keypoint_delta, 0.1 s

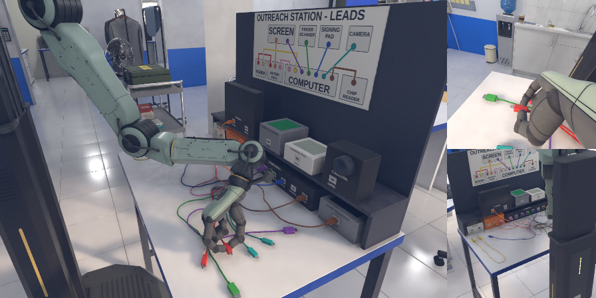R 3 536 546, 16 89 -42, -94 0 -35, 0, tips 21 44 128, 25 70 131, 8 54 75, -14 52 67. Camera 566, -1 42 91, 100 1 0

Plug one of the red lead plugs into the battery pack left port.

R501499504502500500503500500t502510495i502489494m500499501r500499500
